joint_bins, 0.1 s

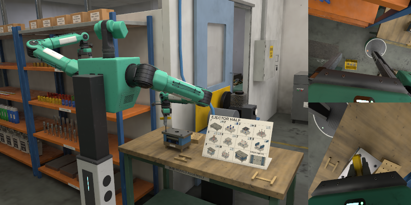R joints 62 32 -86 106 -114 83 -57, 499 -87 198, -2 4 -100, 75 66 1, 15. L joints 42 123 -18 120 125 -100 17, 301 505 642, 0 0 -100, 0 -100 0, 110. Torso joints 866. Base. Camera -1069 -1122 773, 79 57 -22, 58 -82 -4

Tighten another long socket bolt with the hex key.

123 128 133 129 122 132 172 0 128 128 128 128 128 128 128 255 128 128 128 128
